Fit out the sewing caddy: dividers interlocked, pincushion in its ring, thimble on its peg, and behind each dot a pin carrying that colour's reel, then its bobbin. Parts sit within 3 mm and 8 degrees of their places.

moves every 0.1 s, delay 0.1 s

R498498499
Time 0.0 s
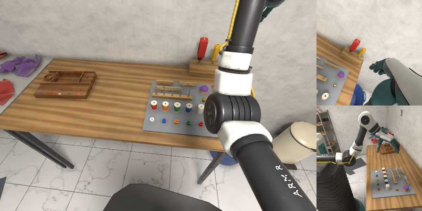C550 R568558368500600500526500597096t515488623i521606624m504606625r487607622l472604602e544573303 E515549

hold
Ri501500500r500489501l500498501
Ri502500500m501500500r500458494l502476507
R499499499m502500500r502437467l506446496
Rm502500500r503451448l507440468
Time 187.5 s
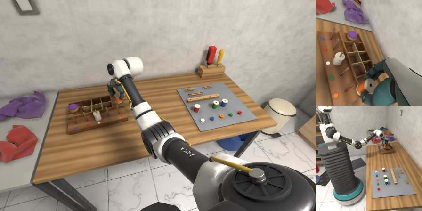C544 R454630398500600500413500549025t516527624i524567625m506567625r490543556l478541552e507604319 E463543

hold
R498499494
R496501489
R495502486
R496502487
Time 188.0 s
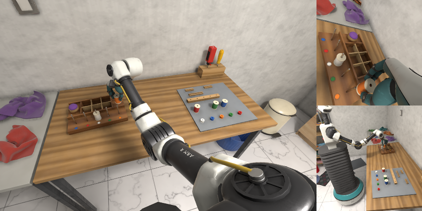C544 R453630396499600500413499550025t516527624i524567625m506567625r489543556l478541552e506606317 E463543

R498501492
R499502497
R499502501
R499502501
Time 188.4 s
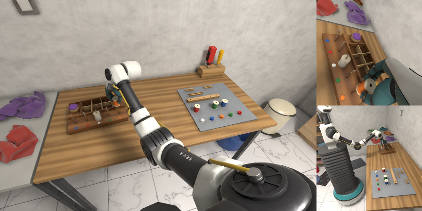C544 R452631394499600500413499550025t516527624i524567625m506567625r489543556l478541552e506608315 E463543

R500501499
R500501498
hold
hold
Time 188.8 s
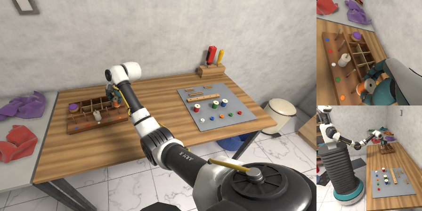C544 R452633394499600500413499550025t516527624i524567625m506567625r489543556l478541552e506608315 E463543

hold
R500503498
R500509498
R500515498
R500517499500500501500
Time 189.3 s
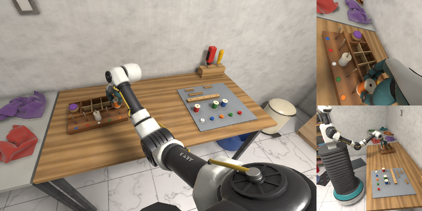C544 R452635394500600500413500550025t516527624i524567625m506567625r489543556l478541552e506609315 E463543

R501521498
R501522498
R500519498
R499513499501500501500
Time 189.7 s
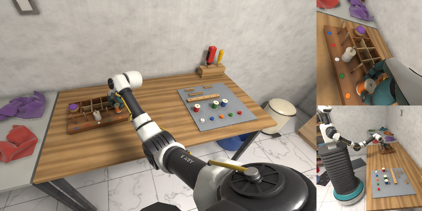C544 R453644394499600500413499550025t516527624i524567625m506567625r489543556l478541552e508611313 E463543

R500509499
R501505498
hold
R500499499
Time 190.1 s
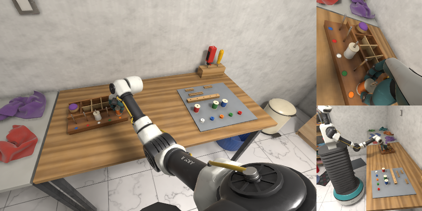C544 R452649394498600500413498550025t516527624i524567625m506567625r489543556l478541552e509612312 E463543

hold
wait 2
R500498499t500503499i500499499m500498499
Rt499500500i500500501m500499500
R500497498t500498500i500502500m500502500
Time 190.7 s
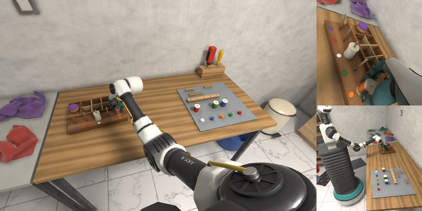C544 R452649394498600501413498550025t516527624i524567625m506567625r489543556l478541552e508612312 E463543

R500495498t500496500i500504500m500504500
R500487498t500490500i500510500m500511500r500499502l500500502
R500476499t500489500i500511500m500511500r500498504l500499504
R504463500500501500500r500499503l500499503
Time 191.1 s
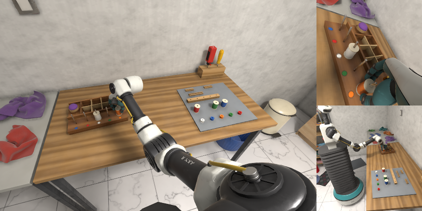C544 R453647393498600500413498550035t515522624i524572626m506573625r490542557l478541552e508612312 E463543

R511458501500503499500r501497504l501498503
R527466503500509499500r501498504l501499503
R543480505500514500500l501499504
R554494506499517500500r500500502l500500502
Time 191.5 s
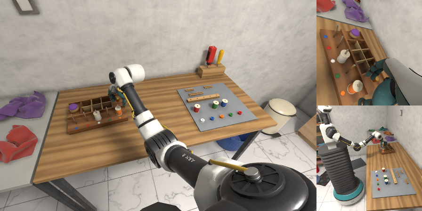C544 R458633395499600501416498554051t515514624i524580625m507580625r490539562l478539557e511611315 E463543

R555501506499518500500l500500502
R555504507500518499500r500501501
R554504506500518499500
R553504506500518500500r500501501
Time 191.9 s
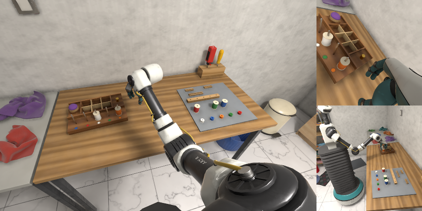C544 R480633398499600501432498573051t515514624i524580625m507580625r491539565l478539560e527617314 E463543

R554504506500518500500
R554504507500517499500
R555504507500518499500
R554504507500518500500
